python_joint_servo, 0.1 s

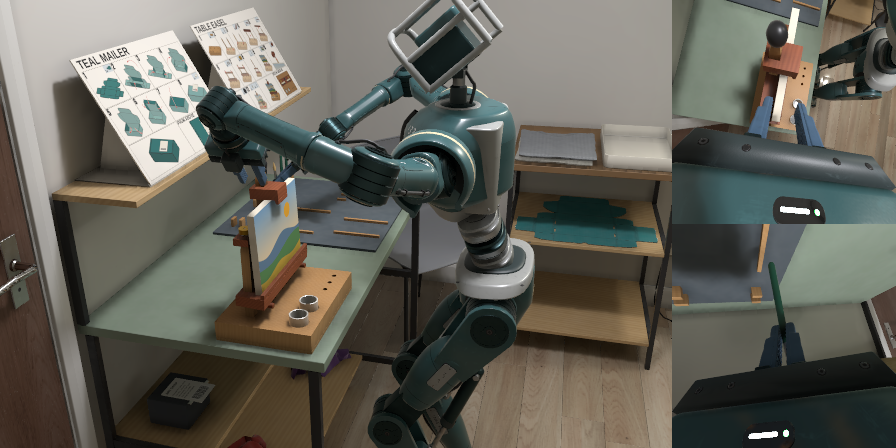R joints 107 54 -122 114 -131 31 -119, 550 -167 158, 67 38 -64, -46 89 4, 8. L joints -16 108 34 92 -37 96 109, 381 358 366, 1 -58 -82, -100 0 -1, 32. Torso joints 372. Base. Camera -198 1585 835, 29 -87 -39, -95 -30 -3
right.servo_j([1.875, 0.943, -2.132, 1.990, -2.291, 0.533, -2.084])
right.gripper.move(0.008)
left.servo_j([-0.274, 1.889, 0.593, 1.598, -0.641, 1.675, 1.894])
left.gripper.move(0.032)
torso.move(0.372)
base.move(0.000, 0.000, 0.000)

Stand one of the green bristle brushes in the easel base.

right.servo_j([1.874, 0.894, -2.123, 2.051, -2.254, 0.487, -2.141])
right.gripper.move(0.000)
